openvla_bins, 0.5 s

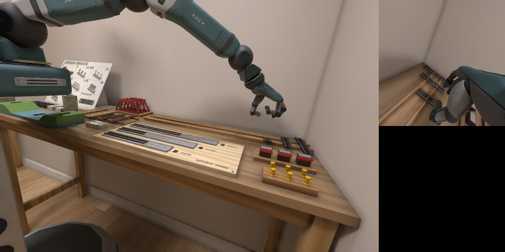R 279 -30 633, 2 87 49, 97 11 -23, 23, tips 17 21 107, 17 73 108, 6 44 74. Base. Camera 226, 8 -96 -27

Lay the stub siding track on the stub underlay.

128 127 129 128 128 128 60 128 128 128 128 128 128 128 128 128 141 128 124
